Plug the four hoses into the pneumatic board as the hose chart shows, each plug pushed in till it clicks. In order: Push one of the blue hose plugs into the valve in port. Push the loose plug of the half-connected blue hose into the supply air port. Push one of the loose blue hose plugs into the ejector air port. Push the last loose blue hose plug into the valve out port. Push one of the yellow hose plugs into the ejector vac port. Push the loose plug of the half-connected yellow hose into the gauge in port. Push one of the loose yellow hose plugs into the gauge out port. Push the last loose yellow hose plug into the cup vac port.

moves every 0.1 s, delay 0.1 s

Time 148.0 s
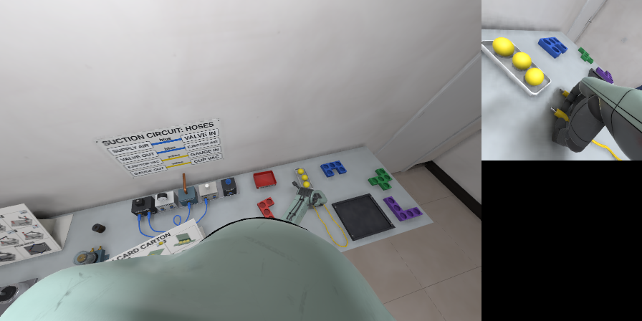C555 R604747349500600499594500534005t522538629i524573631m508552590r487548579e527657273 E520555

Rt500502500i501495500
Rt500503500i500495500
Rt501503498i501496498m500500499
Rt502512493i503489493m500500497r500500497
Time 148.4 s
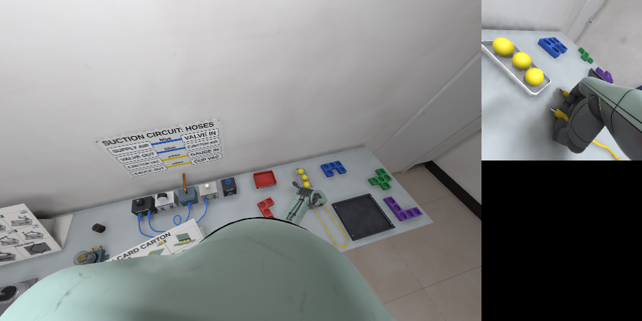C555 R604747349500600499594500534002t522539629i524569631m508552590r487548579e527657273 E520555

Rt503520488i504482488m500499496r500500496
Rt503521488i504481487m500500496
Rt503522489i503479487m500500496r500500497
Rm500500496r500500497
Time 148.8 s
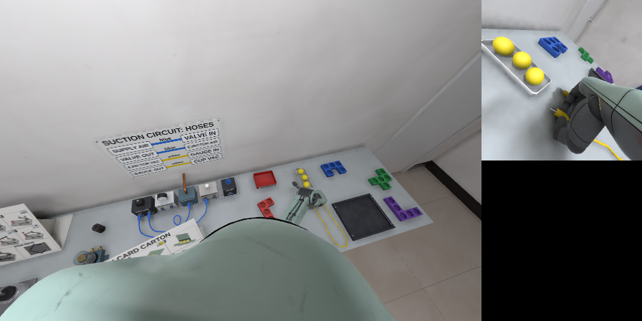C555 R604748349500600499594500534000t522541627i525568629m508552585r487548576e527657273 E520555

Rm500500496r500500497
Rm500500496r500501497
Rm500500496r500501497
R500498499
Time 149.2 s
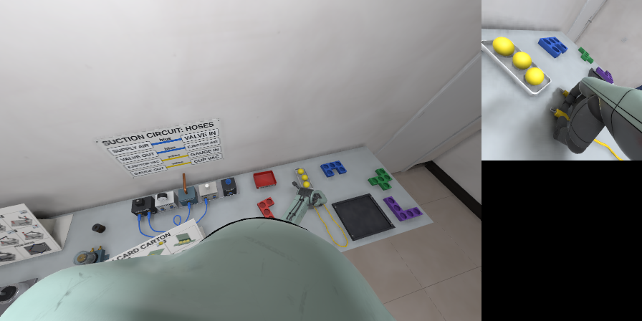C555 R604747349500600499594500534000t522542627i525568630m508552580r487549572e527657273 E520555

R499487498m500501497r500501497
R498476495
R495469488500500501500
R491467482m500501499r500502499
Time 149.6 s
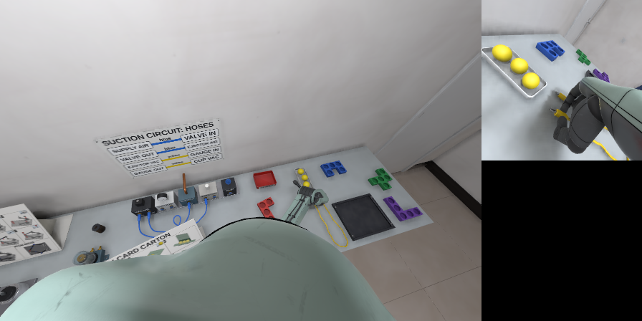C555 R604740347500600499594500534000t521542627i525568630m508553577r486550568e525659270 E520555

R489465479
R488462476499500501500
R487459475
R485456474
